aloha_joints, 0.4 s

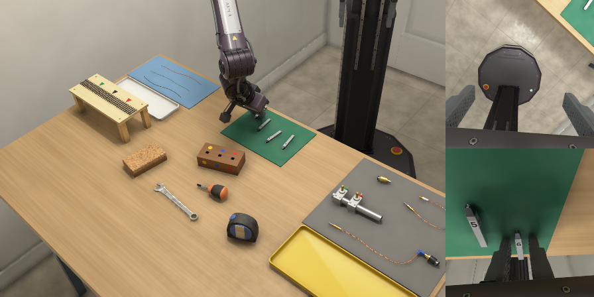R joints 85 52 -125 78 -70 28 141, 368 -348 819, -45 23 -86, -47 -88 1, 22. L joints 138 2 -108 118 -51 35 -149, 302 -60 1090, 0 0 -100, 0 -100 0, 110. Torso joints 777. Camera 1491 -194 1755, -70 -17 -69, -16 98 -8
[2.416, 0.028, -1.887, 2.066, -0.889, 0.605, -2.597, 1.00, 1.477, 0.915, -2.174, 1.358, -1.225, 0.497, 2.453, 0.20, 0.777]

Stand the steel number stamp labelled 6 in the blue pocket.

[2.416, 0.028, -1.887, 2.066, -0.889, 0.605, -2.596, 1.00, 1.477, 0.915, -2.173, 1.359, -1.225, 0.497, 2.453, 0.00, 0.777]
